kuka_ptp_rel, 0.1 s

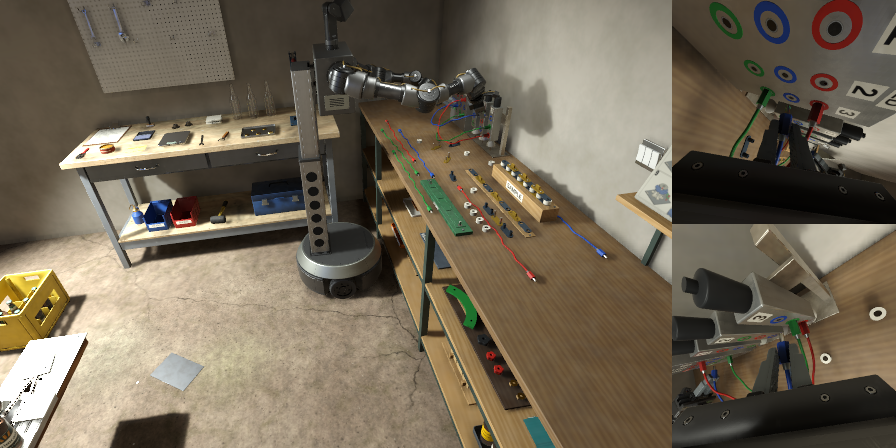R joints 73 18 -47 49 -69 -22 111, 771 -159 1082, 45 41 -79, -6 -87 -49, 16. L joints 53 34 -52 66 -34 6 136, 749 205 1022, 62 -68 -40, 23 -33 92, 16. Torso joints 851. Base. Camera -59 -2064 1797, 2 83 -56, 99 -7 -7

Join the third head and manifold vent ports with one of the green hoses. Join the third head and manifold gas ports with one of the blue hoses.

R: PTP_REL {A1 -0.07, A2 -0.23, A3 -0.09, A4 -0.34, A5 0.32, A6 0.01, A7 -0.26}
R: GRIP(0.0)
L: PTP_REL {A1 0.12, A2 -0.29, A3 -0.02, A4 -0.45, A5 0.00, A6 0.08, A7 -0.18}
L: GRIP(0.2)
